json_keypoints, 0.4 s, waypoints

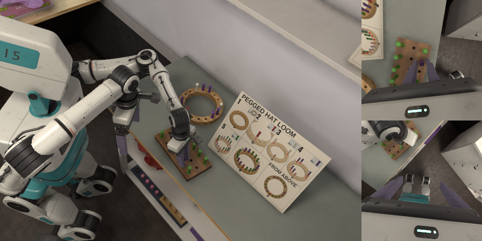R 372 -25 316, 0 0 -100, 0 -100 0, 128. L 560 72 57, 16 -7 -98, -38 -93 0, 27. Base. Camera 590 -592 1178, -6 61 -79, 98 19 8
{"right": {"points": [371.7, -24.9, 436.2, 371.7, 49.1, 316.2, 371.8, -98.9, 316.2]}, "left": {"points": [540.7, 80.1, 175.3, 550.8, 49.9, 57.2, 568.7, 93.8, 57.0]}, "base": [0.0, 0.0, 0.000]}

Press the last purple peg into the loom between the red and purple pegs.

{"right": {"points": [371.7, -24.9, 436.2, 371.7, 49.1, 316.2, 371.7, -98.9, 316.2]}, "left": {"points": [540.6, 80.6, 175.3, 555.8, 62.9, 57.1, 563.5, 81.7, 57.1]}, "base": [0.4, 0.1, 0.000]}
